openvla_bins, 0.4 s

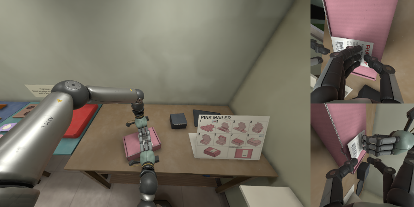R -47 259 638, -8 -29 95, -16 -94 -30, 22, tips 0 -20 144, 23 103 129, 0 19 147, -23 102 129. L -84 214 727, 10 89 44, -35 -38 85, 5, tips 0 12 144, 23 -11 147, 0 -11 146, -23 -11 147. Base. Head 0 41. Camera 732, 0 -75 -66

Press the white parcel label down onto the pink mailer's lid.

128 128 128 128 128 128 44 128 128 128 128 128 128 128 128 128 128 128 128 125 127 130 128 128 128 48 128 126 128 128 128 128 128 128 128 128 128 128 128 128 128 128 128
